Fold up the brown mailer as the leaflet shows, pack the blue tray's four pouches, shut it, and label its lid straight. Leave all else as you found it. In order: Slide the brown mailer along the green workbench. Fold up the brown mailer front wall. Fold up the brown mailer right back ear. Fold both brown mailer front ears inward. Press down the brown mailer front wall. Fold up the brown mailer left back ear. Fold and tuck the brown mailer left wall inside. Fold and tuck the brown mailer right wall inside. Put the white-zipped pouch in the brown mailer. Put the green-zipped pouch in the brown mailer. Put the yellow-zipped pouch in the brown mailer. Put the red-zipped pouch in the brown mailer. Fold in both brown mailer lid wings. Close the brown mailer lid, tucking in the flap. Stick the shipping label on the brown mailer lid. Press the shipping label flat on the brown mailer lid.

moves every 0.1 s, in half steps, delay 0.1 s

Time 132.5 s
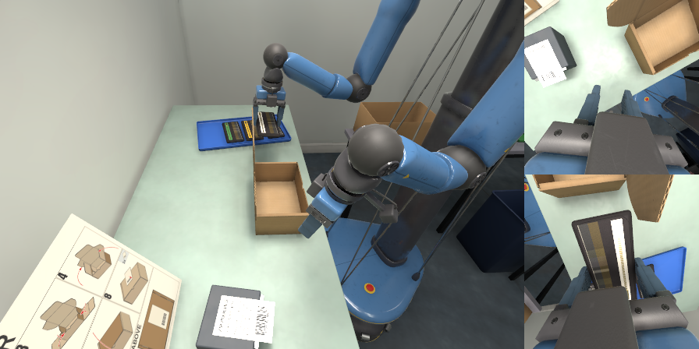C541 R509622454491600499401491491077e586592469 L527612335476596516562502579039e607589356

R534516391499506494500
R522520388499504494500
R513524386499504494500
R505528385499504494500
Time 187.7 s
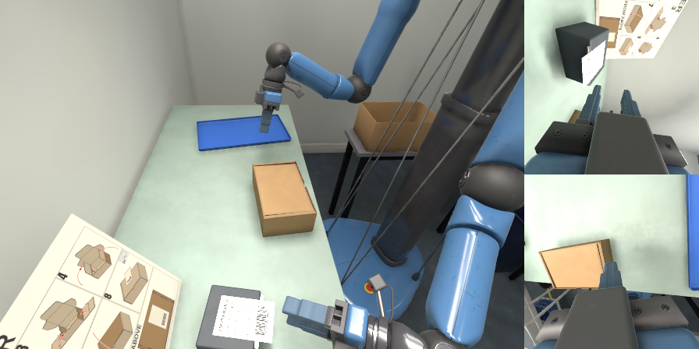C541 R504616435483595473486524596000e585592468 L513625297411523539476403503037e609584335

hold
hold
R500504500 L502504500
R500518500e502518500 L502518500e500518500
R500534500e500536500 L500534500e500536500
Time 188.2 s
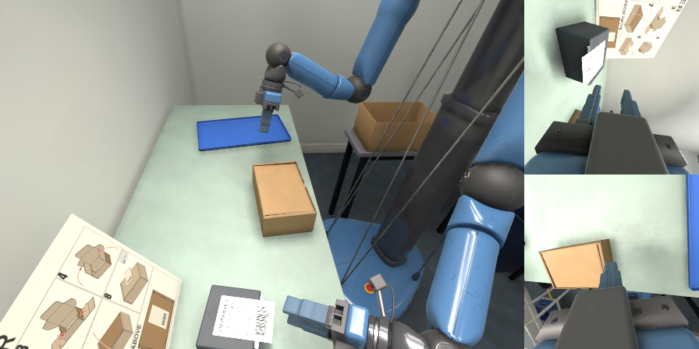C541 R504617435483595473486524596000e585592468 L513625297411523539476403503037e609584335

R500544500e502544500 L498544500e498542500
R500548500e504542501 L498548500e496540497
R500546500e504542501 L500546500e498540498
R500536500e498540500 L502536500e502542502
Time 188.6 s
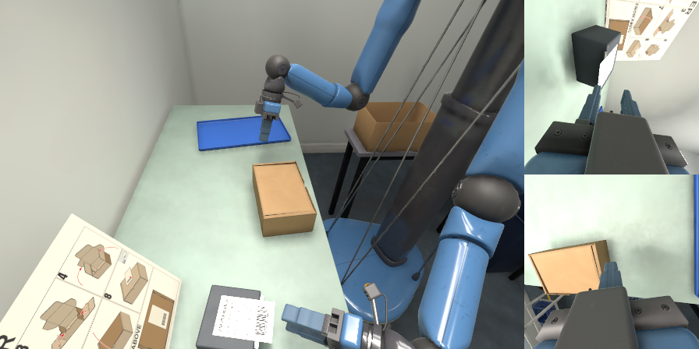C541 R504626435483595473486524596000e586600468 L513635297411523539476403503037e609592335

R500520500e496532499 L502520500e503536505
hold
hold
hold
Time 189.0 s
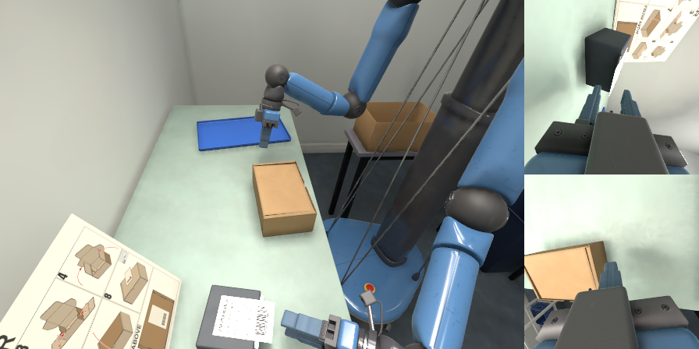C541 R504631434483595473486524596000e585607468 L513640297411523539476403503037e609599335

hold
hold
L489500502
L477500504
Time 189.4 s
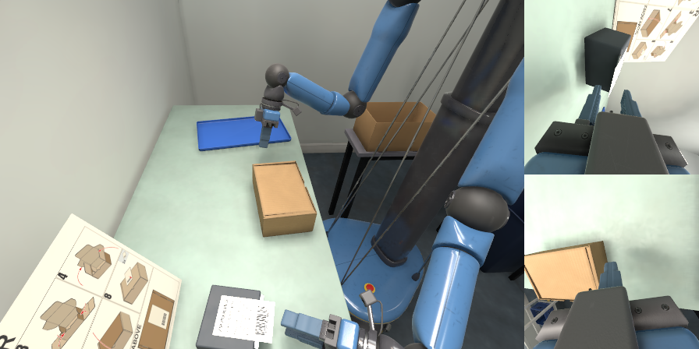C541 R504631435483595473486524596000e585607468 L513640297411523539476403503037e609599335

L470498506
L471500504
L471500504
L477500504
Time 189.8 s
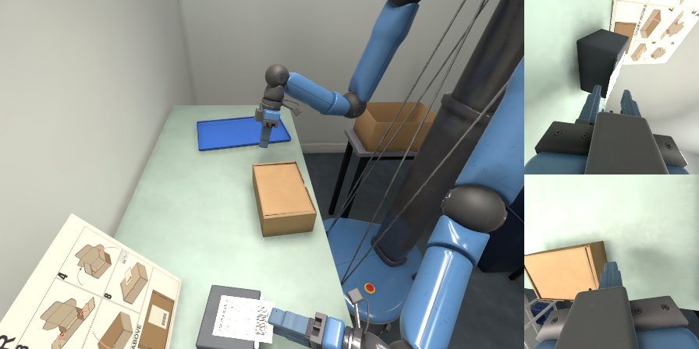C541 R504631435483595473486524596000e585607468 L506640298411523539476403503037e606597333

L487498502
hold
hold
L500500500498500500463
hold
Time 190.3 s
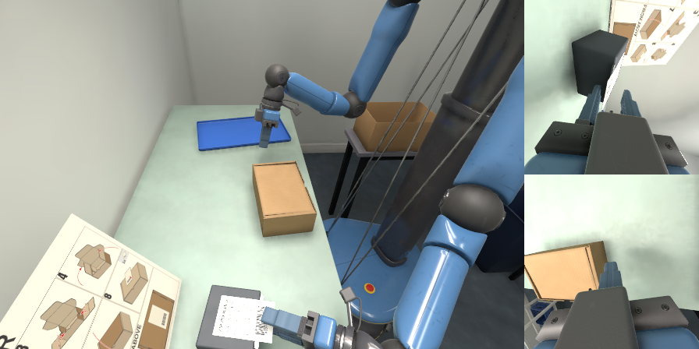C541 R504631435483595473486524596000e585607468 L504640299411523539476403503037e603596332

hold
hold
hold
hold
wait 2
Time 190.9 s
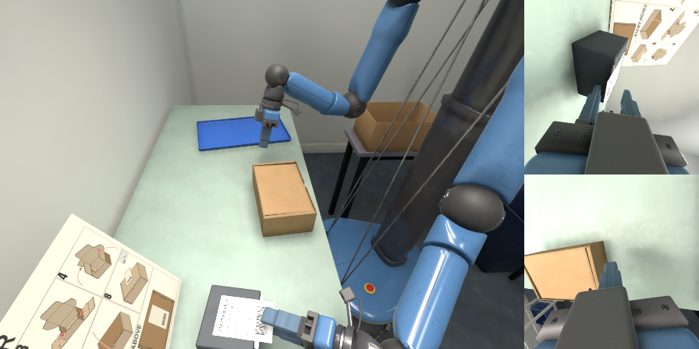C541 R504631435483595473486524596000e585607468 L504640299411524539476403504037e603596333

hold
hold
hold
hold
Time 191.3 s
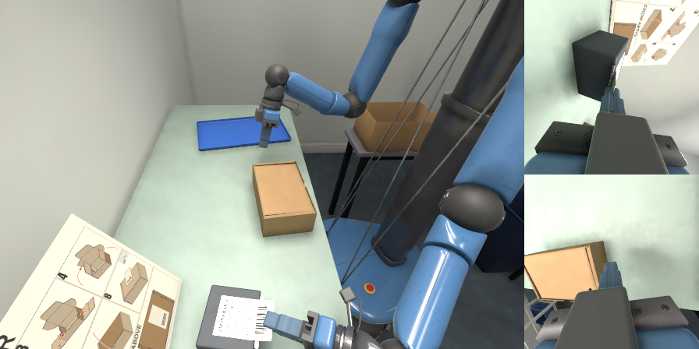C541 R504631434483595473486524596000e585607468 L504640299411524539476403503000e603596333

hold
hold
L500498500
L500490500
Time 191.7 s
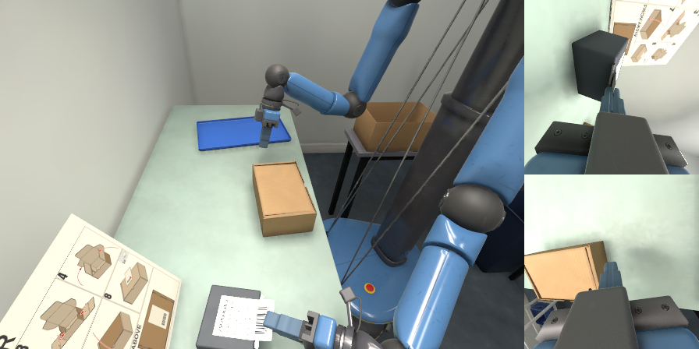C541 R504631435483595473486524596000e585607468 L504640299411524539476403503000e603596333

L500480500
L502468500
L503458505
R502498500 L506454522
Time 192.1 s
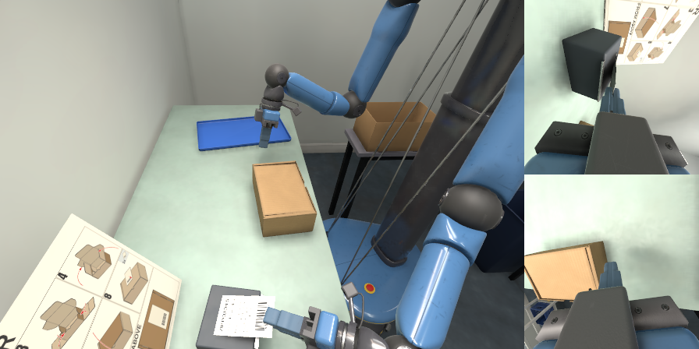C541 R504631434483595473486524596000e585607468 L504633299411524539476403504000e606598335

L510456543502498502500
L515466570502494502500
L520478592500492500500
L523484600500494500500
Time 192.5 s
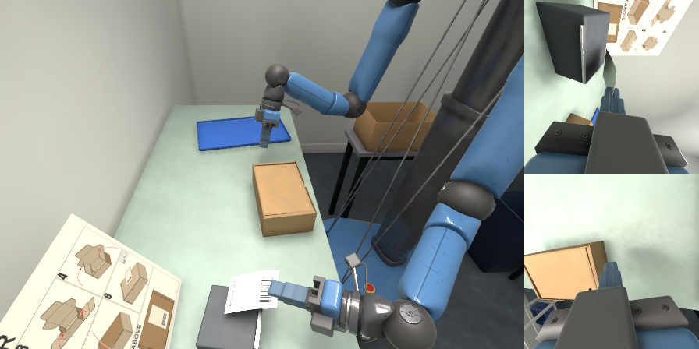C541 R504631434483595473486524596000e585607468 L506626310410524536476403502000e612603345

L524488596500494502500
L518494581500494502500
L515496566502494502500
L515498566502496500500
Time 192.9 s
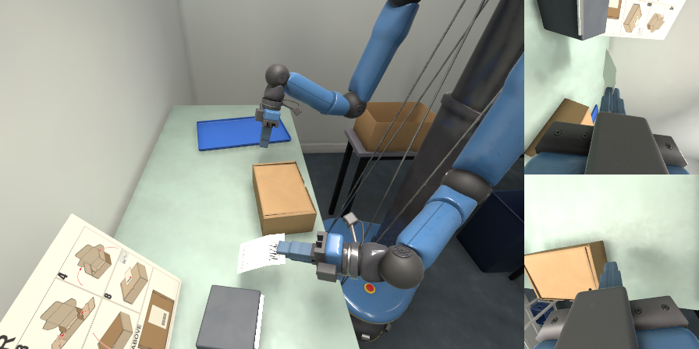C541 R504631435483595473486524596000e585607468 L511624330408523531476403502000e625608362

L516500571500496500500
L517498569500496500500
L516498564500496500500
L516498564500496502500
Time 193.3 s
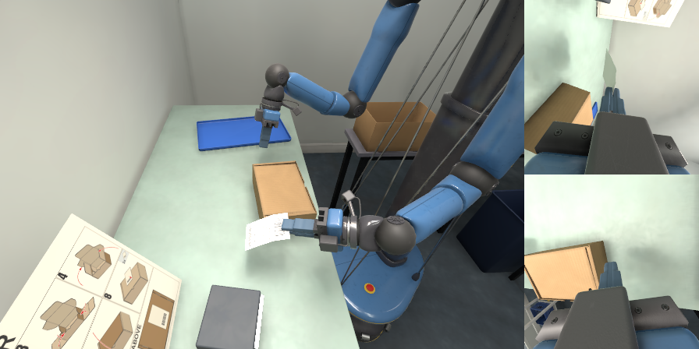C541 R504631435483595473486524596000e585607468 L514624345407524528475403500000e636609370

L517498569500494502500
L517498569500494500500
L517498569502496500500
L515498566502496500500
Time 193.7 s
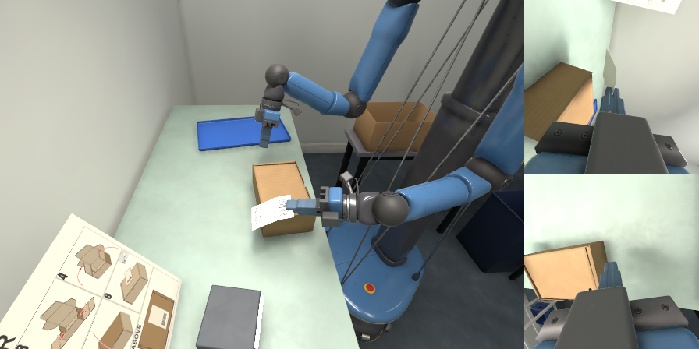C541 R504631435483595473486524596000e585607468 L518623360406523524476403499000e647608374

L514498562500496500500
L515498566500496500500
L516500571500494500500
L516498564
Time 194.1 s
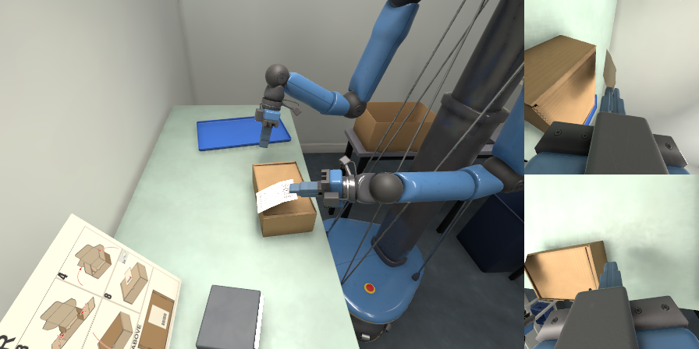C541 R504631435483595473486524596000e585607468 L521623375405524520476403498000e656606372

L511498555500498500500
L511498549500496500500
L511498547
L511498545500498500500
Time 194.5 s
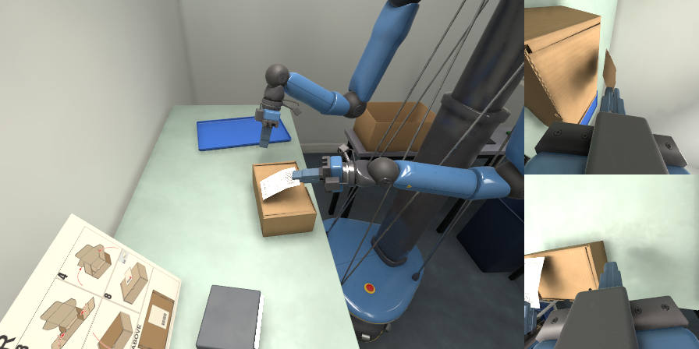C541 R504631435483595473486524596000e585607468 L524623388404523517476403498000e659605365

L509500545500496500500
L509500545
L510498541502496500500
L506498530
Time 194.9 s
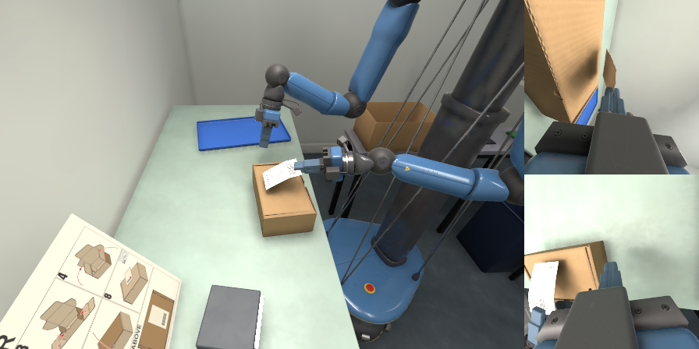C541 R504631435483595473486524596000e585607468 L527623398404523515476403497000e658605360

L504498513
hold
hold
hold
hold
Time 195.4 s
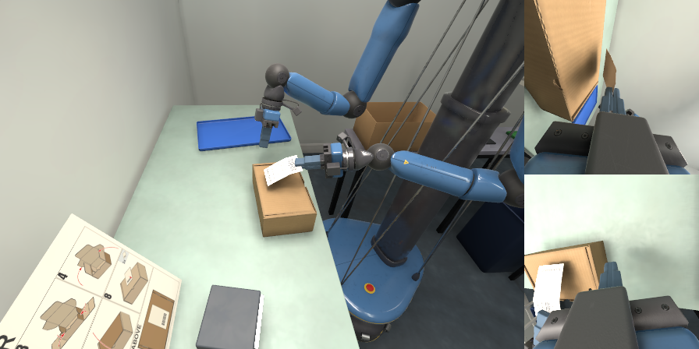C541 R504631435483595473486524596000e585607468 L527622400404523514476403497000e656605358

L500514500
R498500498 L500530500
R499498484498500500500 L500536498
R501498464495500497500 L500538498
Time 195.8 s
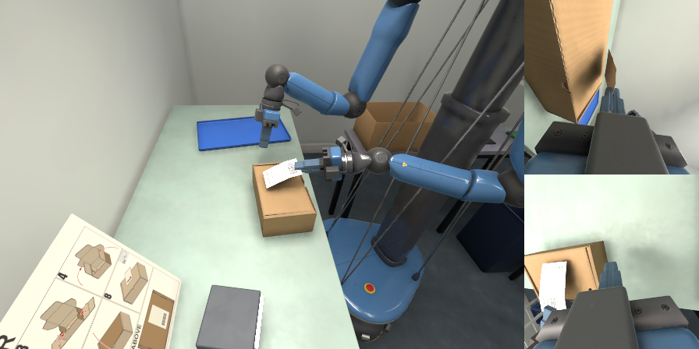C541 R504631434483595473486525596000e585607468 L527627400404523514476403496000e656605358

R502498439491500494500 L502538498
R500496420487498493500 L502534498
R499496412485498493500 L500520500
R500496408483498493500 L500506500
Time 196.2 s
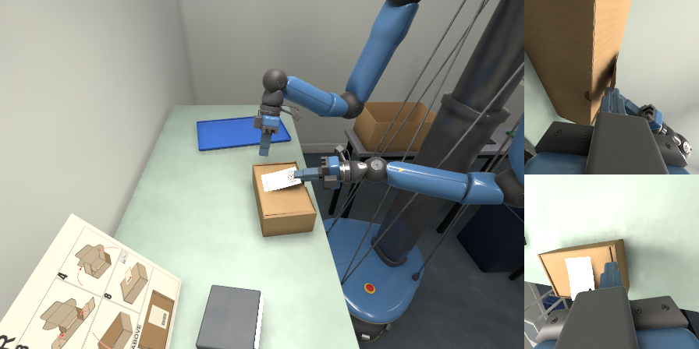C541 R504631419487593466486533594000e582606465 L528634400404523514476403497000e656606359

R500494408483498493500
R501498414485498493500
R499510433487498495500
R499522453491500496500
